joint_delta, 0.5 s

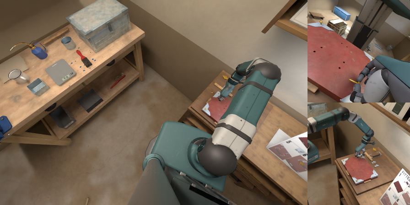R joints 12 75 65 77 -164, 527 -120 64, -4 -16 -99, -91 41 -3, 1, tips 18 35 106, 18 57 108, 6 43 69. Torso joints 821. Camera -8 196 907, 33 15 -93, 41 -91 0

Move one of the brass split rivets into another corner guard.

R601288873040864499t500501499i500499499
